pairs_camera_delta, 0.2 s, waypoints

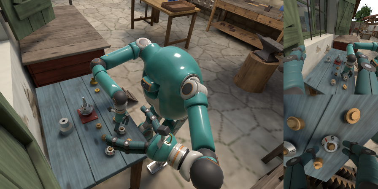R -117 191 976, -5 74 67, 40 -60 69, 60, tips 0 -39 146, 12 38 147, -12 38 147. L -37 87 492, -78 -41 47, 62 -52 59, 126, tips 0 75 145, 12 -74 147, -12 -74 147. Base. Camera 852, 6 -73 -68

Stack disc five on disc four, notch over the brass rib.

R: position x=-1 y=+11 z=+10 grip=+1 thumb thumb_x=+0 thumb_y=+0 thumb_z=+0 index index_x=+0 index_y=+1 index_z=+0 middle middle_x=+0 middle_y=+0 middle_z=+0 | L: position x=+0 y=+0 z=+0
